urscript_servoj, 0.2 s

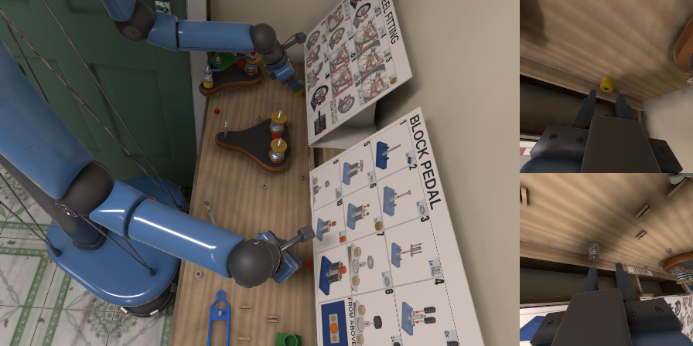R joints 20 10 85 31 -80 116, 568 -276 99, 42 39 -82, -67 74 1, 34. L joints 4 7 85 -11 -58 -161, 597 290 71, 54 20 -82, -34 94 0, 37. Torso joints 815. Base. Camera 431 -544 865, 7 52 -85, 99 3 11
servoj([0.3559, 0.1773, 1.4910, 0.5438, -1.3900, 2.0327]) # right
rq_move(163) # right
servoj([0.0746, 0.1200, 1.4752, -0.1869, -1.0124, -2.8149]) # left
rq_move(154) # left
set_torso([0.815])
set_base([0.000, 0.000, 0.0000])

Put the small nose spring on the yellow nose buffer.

servoj([0.3815, 0.2174, 1.3776, 0.5533, -1.3158, 1.9975]) # right
servoj([0.0742, 0.1177, 1.4709, -0.1868, -1.0038, -2.8129]) # left
set_base([0.000, 0.000, -0.0002])
